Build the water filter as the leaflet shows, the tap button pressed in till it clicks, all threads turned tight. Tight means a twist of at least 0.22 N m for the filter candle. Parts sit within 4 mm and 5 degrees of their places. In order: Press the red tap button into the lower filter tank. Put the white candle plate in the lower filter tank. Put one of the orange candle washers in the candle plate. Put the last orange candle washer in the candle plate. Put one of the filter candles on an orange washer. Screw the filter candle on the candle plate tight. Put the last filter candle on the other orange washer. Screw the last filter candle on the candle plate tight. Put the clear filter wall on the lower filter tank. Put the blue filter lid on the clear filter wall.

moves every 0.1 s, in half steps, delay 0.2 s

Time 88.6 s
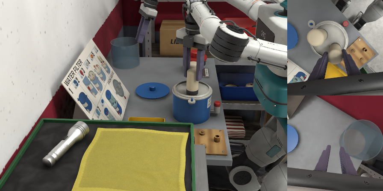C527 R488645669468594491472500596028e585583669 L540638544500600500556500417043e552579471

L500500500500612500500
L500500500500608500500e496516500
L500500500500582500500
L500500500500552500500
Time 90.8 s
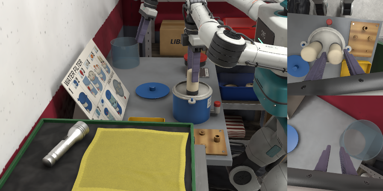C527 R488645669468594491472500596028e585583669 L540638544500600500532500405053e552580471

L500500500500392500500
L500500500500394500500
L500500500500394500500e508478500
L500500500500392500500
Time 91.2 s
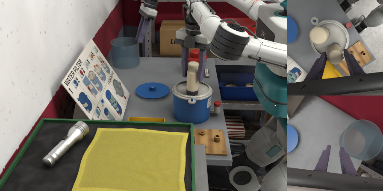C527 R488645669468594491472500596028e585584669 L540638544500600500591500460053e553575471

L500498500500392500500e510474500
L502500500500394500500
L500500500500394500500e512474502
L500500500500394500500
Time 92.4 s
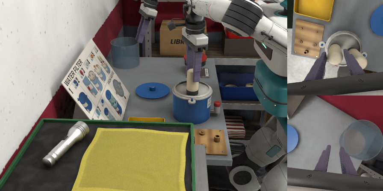C527 R488645669468594491472500596028e585583669 L540638544500600500454500589053e562558474

L500500500500422500500
L500500500502452500485
L500500500502478500500
L500500500500494500500
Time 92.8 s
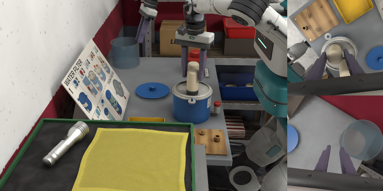C527 R488645669468594491472500596028e585583669 L540638544500600500409500542053e565553475

hold
L500500500500506500500
L500500500500534500500e498504498
L500500500500566500500
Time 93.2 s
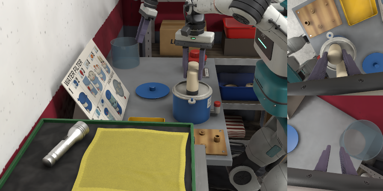C527 R488645669468594491472500596028e585583669 L540638544500600500407500536043e565553475

L500500500500592500500
L500500500500606500500e480530490
L500502500500612500500
L500502500500614500500e482530492
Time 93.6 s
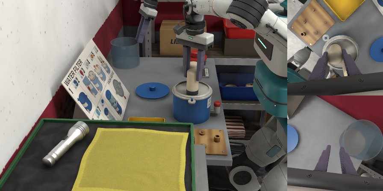C527 R488645669468594491472500596028e585584669 L540638544500600500440500580043e562558473

L500502500500614500500
L500502500500614500500
L500504500500614500500e486526496
L500504500500614500500
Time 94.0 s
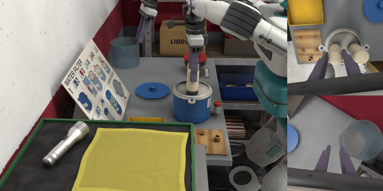C527 R488645669468594491472500596028e585584669 L540638544500600500522500597043e558566471

L500504500500614500500
L500504500500614500500e488526496
L500506500500614500500
L500506500500614500500e492522498
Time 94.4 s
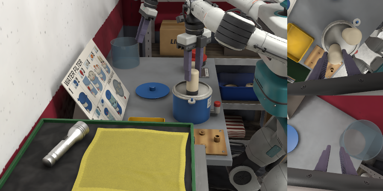C527 R488645669468594491472500596028e585583669 L540638544500600500589500546043e555571471

L500506500500614500500
L500506500500614500500
L500506500500614500500e492524498
L500508500500614500500
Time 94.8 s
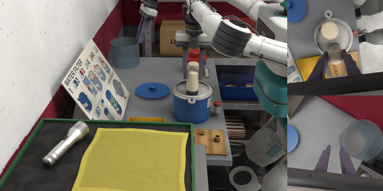C527 R488645669468594491472500596028e585584669 L540638544500600500592500461043e553577471

L500508500500614500500e494520496
L500508500500614500500e494520498
L500508500500614500500e494522500
L500510500500608500500e494522500
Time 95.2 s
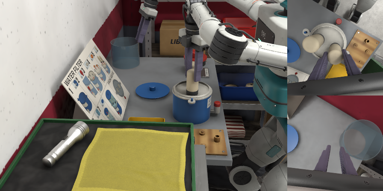C527 R488645669467594491472500596028e585583669 L540638544500600500530500405043e551581471

L500510500500582500500e496516500
L500510500500552500500
L500510500500526500500
L502510500500512500500
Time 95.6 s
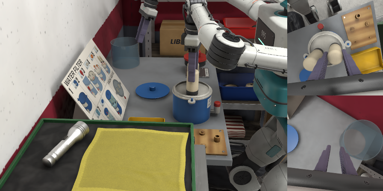C527 R488645669467594491472500596028e585584669 L540638544500600500463500407043e551584471

hold
hold
L502504500
L502500500500504498510
hold
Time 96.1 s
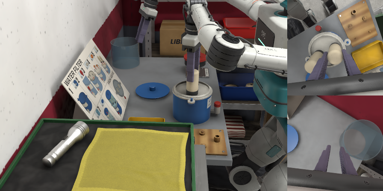C527 R488645669468594491472500596028e585584669 L540638544499600500456500410043e551584471

hold
hold
hold
hold
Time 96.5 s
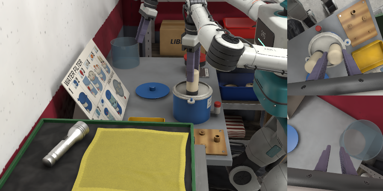C527 R488645669468594491472500596028e585584669 L540638544500600500455500411053e551584471

hold
hold
R484500504498498510500 L500480500
R466498507494498518500 L500458498
R454498511491500526500 L502434496e514452502
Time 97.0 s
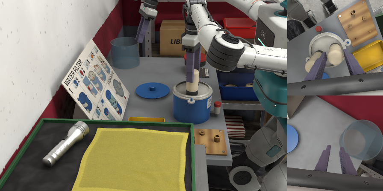C527 R487645669465593490471500596028e585584669 L540637544500600500455500411053e551583471

R448498511491500528500 L504420490e522434496
R456496509494500524500 L513426466e531436473
R470496505496502518500 L521446436e537452443
R486496502 L530484419e534484423
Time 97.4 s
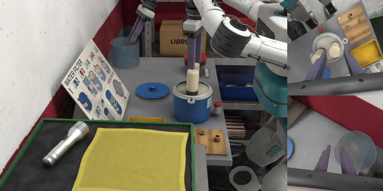C527 R477645672449584484471500596028e585588671 L542621541500600500455500411053e555571469

R496498500 L534518411
L534540411
L532548415
L532552417e540536419
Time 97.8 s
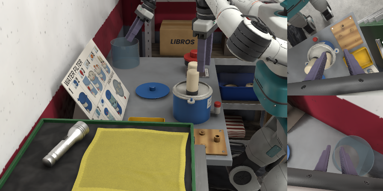C527 R475644672445582484471500596028e586589671 L549623522500600501455500411053e563573450

L532552417
L529548425
L523540434
L517528452
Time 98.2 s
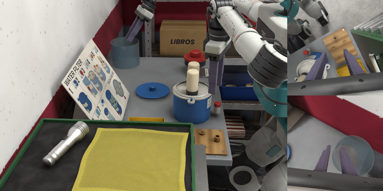C527 R475644672445582484471500596028e586589671 L556634504500600501455501411053e573581432

L513518470
L506508486
L500502496
hold
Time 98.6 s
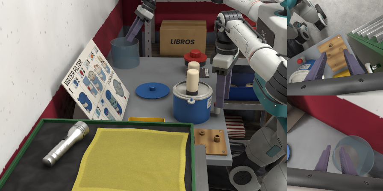C527 R475644672445582484472500596028e586589671 L558638496500600501455501411053e579586425

hold
R500516500
R500534502 L500500500
R500544502
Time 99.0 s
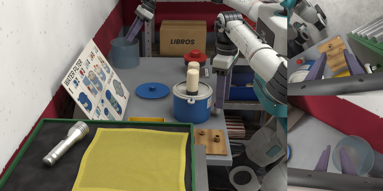C527 R475645672445582484472500596028e586589671 L558638496500600500455500411053e578586425

R500546500
R500538500
R500528500
R500514498
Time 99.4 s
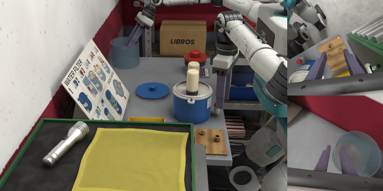C527 R475655672445582484472500596028e586593672 L558638496500600500455500411053e578586425

hold
hold
R500500502500500500472
hold
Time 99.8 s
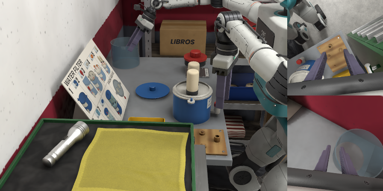C527 R475657672445582484472500596028e586593672 L558638496500600500455500411053e578586425

hold
hold
hold
hold
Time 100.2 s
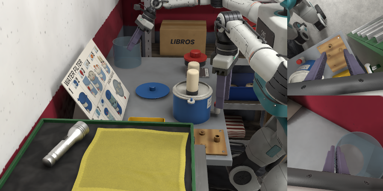C527 R475657672446582484471500596004e586594672 L558638496500600500455500411053e578586425

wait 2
R500478496500498502500
R504458490500494502500
R521440470500484500500
R537434449500472500500
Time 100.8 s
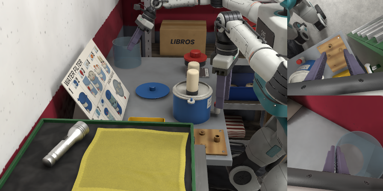C527 R475654672445582483470500595004e586592672 L558638497500600500455500411053e578586425

R547436431500462500500e534480513
R554442419500458500500e528482511
R558448413500454500500e524486508
R562452413500452500500
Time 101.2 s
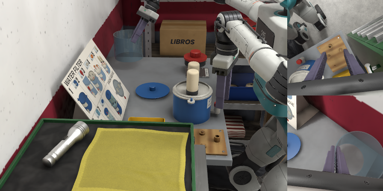C527 R484641659451582471450500586004e592588675 L558638497500600500455500411053e578586426

R562454413500452500500
R562454413500454500500
R562454413500452500500
R564452415500452500500
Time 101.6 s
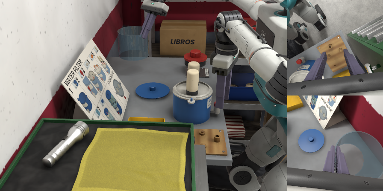C527 R497630640464582456423500563004e595586676 L558638497500600500455500411053e578586426

R562454415500454500500
R562454413500452500500e488478488
R564454415498452500500e486476486
R564454417498454500500e484476484
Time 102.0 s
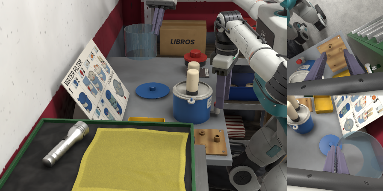C527 R511620621482582446405500532004e593583674 L558638497500600500455500411053e578586426

R562454419500454502500
R562452419500454502500
R564454419500454500500
R564454421500454500500
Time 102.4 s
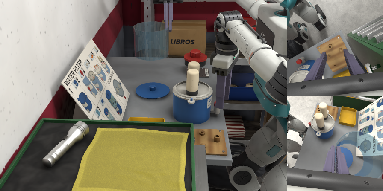C527 R525610603502582443400500496004e588577669 L558638497500600500455500411053e578586426

R562454421498454500500
R562456421498454500500e465468455
R564460421498452500500e465466449
R564468421498452502500e465472445
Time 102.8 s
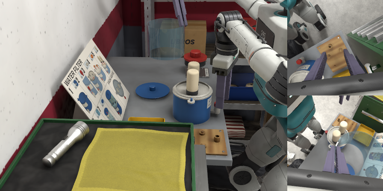C527 R539600585523582448408501461004e580571660 L558638496500600500455500411053e578586426

R557492429500458502500e467484451
R547514441500464500500e471494461
R529526467498478498500
R510528486498492500500
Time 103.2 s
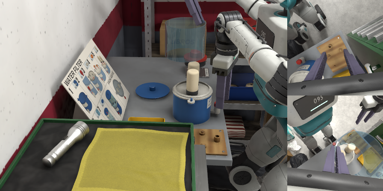C527 R552596569539583459427501432004e572566649 L558638496500600500455500411053e578586426

R502518498
hold
hold
hold
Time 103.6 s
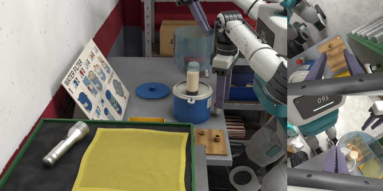C527 R555601566542582461432501427004e571568649 L558638497500600500455500411053e578586425

R500516498
R502536496
R502558498498500500500
R500570498
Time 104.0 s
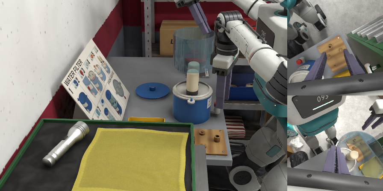C527 R555605565542582461432501427004e571570649 L558638496500600500455500411053e578586425

R500572500e498526514
R500566500e500520510
R500550500
R500534502
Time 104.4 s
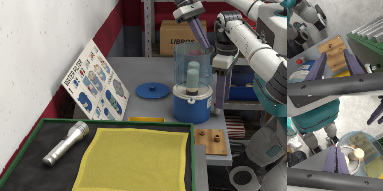C527 R556620565542582461432500427004e570576652 L558638496500600500455500411053e578586425

R500522502
R500518500
R498514500
R498510500
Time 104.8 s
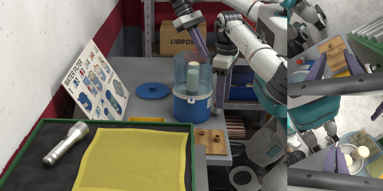C527 R556627565542582461432500427004e570579653 L558638496500600500455500411053e578586426

R500506500
hold
hold
R500502500500500498511
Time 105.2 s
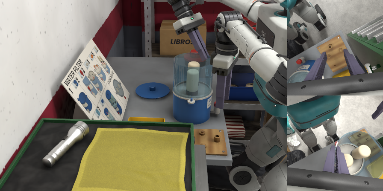C527 R555628565541582461432500427004e570579654 L558638496500600500455500411053e578586426

hold
hold
hold
hold
hold
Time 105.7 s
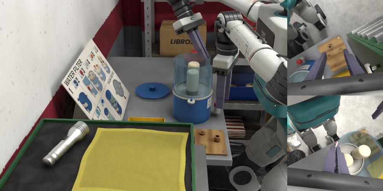C527 R555628565542582461431500427015e570579653 L558638496500600500455500411053e578586426

hold
hold
R500482500
R500460500
R490440506502500504500
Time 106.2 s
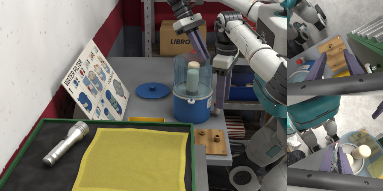C527 R555628565542582461431500427015e570579653 L558638496500600500455500411053e578586426

R476432518506500506535e506462486
R451450537512500512500e504462484
R429478557518500518500e500474484
R417504564520500520500e496486486
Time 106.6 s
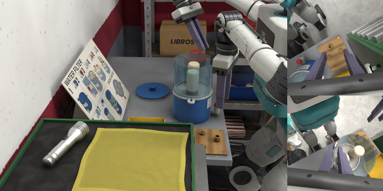C527 R552615568539584463431500427015e571572651 L558638496500600500455500411053e578586426

R415520564520500520500e496492488
R415530564522500522500
R415534564522500522500
R419542562520500520500
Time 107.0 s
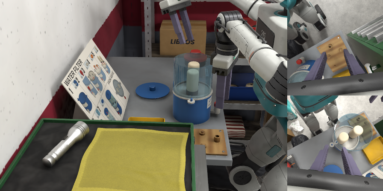C527 R533616582525594476431500427050e570570648 L558638496500600500455500411053e578586425

R423552561518500520500
R431564553518500518500
R439574547516500516500
R451586537512498514500e492524506
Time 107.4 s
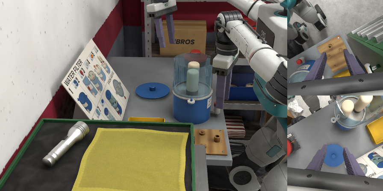C527 R516626596511599490431500427050e567573647 L558638496500600500455500411053e578586425

R461594529508500510500e494526508
R474596521506500508500
R482598514506500506500
R488590508
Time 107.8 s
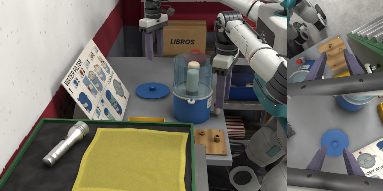C527 R506645603503600498431500427050e565579648 L558638496500600500455500411053e578586425

R494576504
R498556504500500502500
R500536502
R500516498
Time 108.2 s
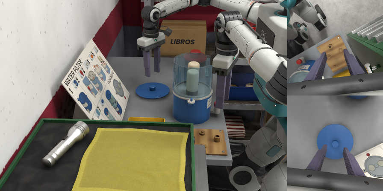C527 R504664605501600500431501427050e564587649 L558638496500600500455500411053e578586425

hold
R500500500
hold
hold
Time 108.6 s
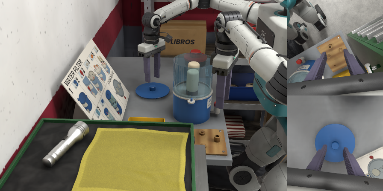C527 R504667605500600500432500427050e563588649 L558638496500600500455500411053e578586425

hold
R498516500
R498532500
R500546500
R500548500
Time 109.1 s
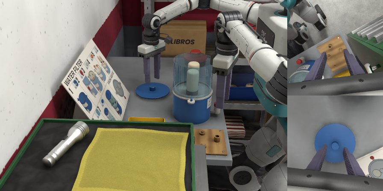C527 R504671605500600500432500427050e563590649 L558638496500600500455500411053e578586425

R500540500
R500530500
R502516500
hold
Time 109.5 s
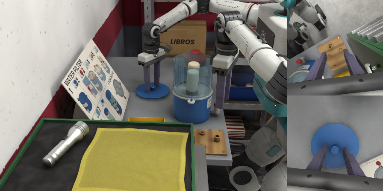C527 R504680605500600500432500427050e562594648 L558638496500600500455500411053e578586425

hold
R498498500500500500471
hold
R500500500
hold
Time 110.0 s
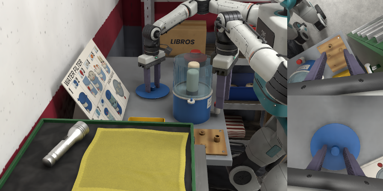C527 R504680605500600500432500427050e562594648 L558638496500600500455500411053e578586425

hold
hold
hold
hold
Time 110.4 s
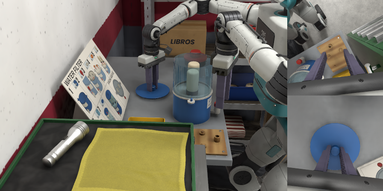C527 R504680605500600500432500427027e562594648 L558638496500600500455500411053e578586425

R500480500e502486500
R500458500e504474500
R500432498
R502414498
R502400496
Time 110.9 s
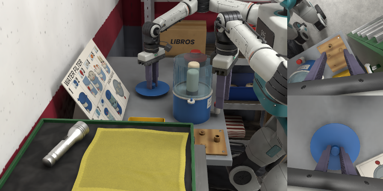C527 R504674605500600500432500427027e563589649 L558638496500600500455500411053e578586425

R504396494500498500500
R506396492500496500500
R508396488e508452486
R510398484502496500500
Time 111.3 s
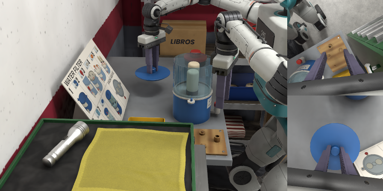C527 R504652604500600500432500426027e565580649 L558638496500600500455500411053e578586426

R514398478502494500500
R521402472500492500500
R527406465500490500500
R535416453500486498500
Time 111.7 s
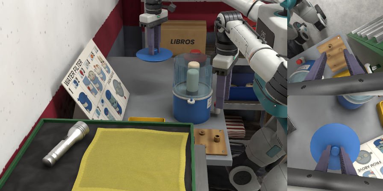C527 R507629600500600500435500424027e567571644 L558638496500600500455500411053e578586426

R543430441500482498500
R551456429500480500500e505468474
R558478421500478500500e504472476
R560492417498476500500e499482474
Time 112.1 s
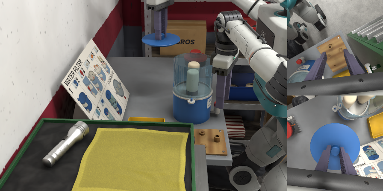C527 R516612589500600500445500417027e568563638 L558638496500600500455500411053e578586426

R562500415498476498500e495488470
R562506415500476498500e493488464
R560510417500476500500e493488462
R555514425498478500500
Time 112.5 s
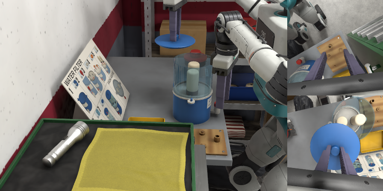C527 R529611570500600500461500408027e567559631 L558638497500600500455500411053e578586426

R545520439498482498500
R529524461498488498500
R514524480500494500500
R506514492
